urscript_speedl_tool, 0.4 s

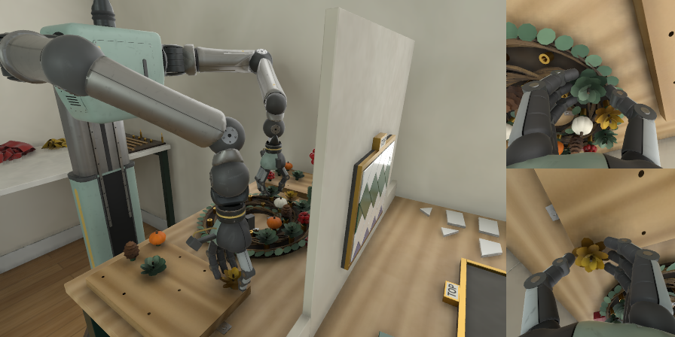R -45 436 504, 0 100 -1, -62 1 78, 50, tips 0 -34 145, 23 29 147, 0 34 147, -23 28 146. L 71 435 963, 0 100 -1, 94 0 33, 48, tips 0 30 144, 23 -26 145, 0 -36 146, -23 -27 146. Base. Camera 470, 0 34 94, 100 0 0

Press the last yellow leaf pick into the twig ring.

speedl(in_tool([0.000, 0.000, 0.000, 0.00, 0.00, 0.00]), a=5) # right
rq_move(188) # right
set_thumb([0.000, 0.073, -0.025]) # right
set_index([0.000, -0.044, -0.011]) # right
set_middle([0.000, -0.054, -0.014]) # right
set_ring([0.000, -0.048, -0.011]) # right
speedl(in_tool([0.000, -0.001, -0.011, 0.00, 0.00, 0.00]), a=5) # left
rq_move(187) # left
set_thumb([0.000, 0.000, 0.000]) # left
set_index([0.000, 0.000, 0.000]) # left
set_middle([0.000, 0.000, 0.000]) # left
set_ring([0.000, 0.000, 0.000]) # left
set_base([0.000, 0.000, 0.000])
